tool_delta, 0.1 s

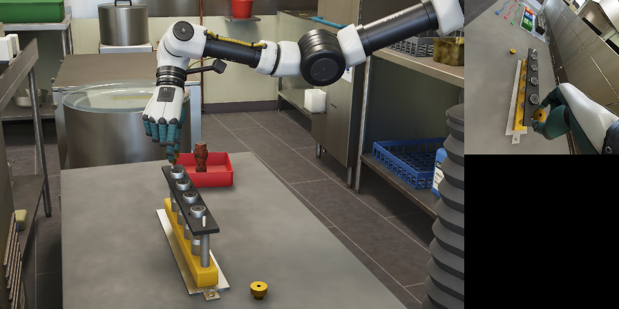R -123 388 1089, 0 100 0, -14 0 -99, 13, tips 15 26 124, 15 63 126, 6 45 63, -10 43 56, -22 42 51. Base. Camera 538, 0 34 94, 100 0 0

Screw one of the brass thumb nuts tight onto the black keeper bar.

R500500507500500500487t501514496i502486496m500500500r500500500l500500500 B500500500
